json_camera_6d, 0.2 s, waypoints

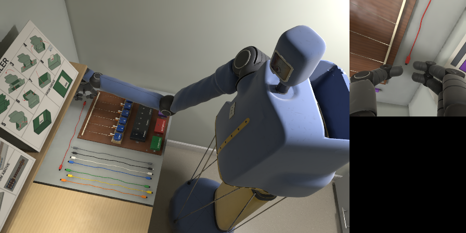R -580 -120 1783, -24 49 84, -96 1 -28, 20, tips 0 -22 158, 15 20 160, -15 20 160. Base. Camera 1557, 12 -54 -83
{"arm": {"position": [-0.580, -0.120, 1.783], "rotation": [0.149, 0.870, -0.471, -0.960, 0.013, -0.281], "gripper": 0.020, "thumb": [0.000, -0.022, 0.158], "index": [0.015, 0.020, 0.160], "middle": [-0.015, 0.020, 0.160]}, "base": [0.000, 0.000, 0.000]}

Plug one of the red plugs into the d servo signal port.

{"arm": {"position": [-0.586, -0.114, 1.796], "rotation": [0.176, 0.842, -0.510, -0.973, 0.071, -0.219], "gripper": 0.020, "thumb": [0.000, -0.021, 0.159], "index": [0.015, 0.021, 0.160], "middle": [-0.015, 0.021, 0.160]}, "base": [0.000, 0.000, 0.000]}
